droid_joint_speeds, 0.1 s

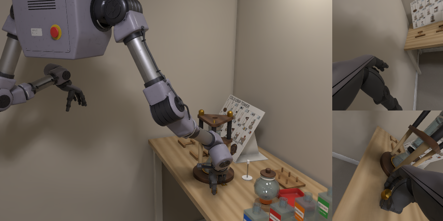R joints -7 28 61 75 -35 -70, 321 -451 18, 0 0 -100, 91 41 0, 35, tips 15 22 124, 23 72 126, 5 72 125, -11 40 64, -27 38 58. L joints -27 14 133 7 -68 10, 333 306 291, 0 -1 -100, -100 0 0, 96, tips 15 12 123, 26 -105 124, 5 -106 125, -16 -106 122, -40 -102 103. Torso joints 779. Base. Camera -827 -835 706, 85 45 -27, 47 -88 -1

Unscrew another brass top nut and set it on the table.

[-0.32, -0.02, 0.54, -0.69, 0.31, 1.22, 0.62, 0.000, 0.000, 0.000, 0.000, 0.000, 0.000, 0.000, 0.000, 0.000, 0.000, 0.000, 0.000, 0.000, 0.000, 0.000, 0.01, 0.00, 0.00, 0.00, 0.00, 0.00, 0.00, 0.000, 0.000, 0.000, 0.000, 0.000, 0.000, 0.000, 0.000, 0.000, 0.000, 0.000, 0.000, 0.000, 0.000, 0.000, 0.000, 0.000, 0.000, 0.00]
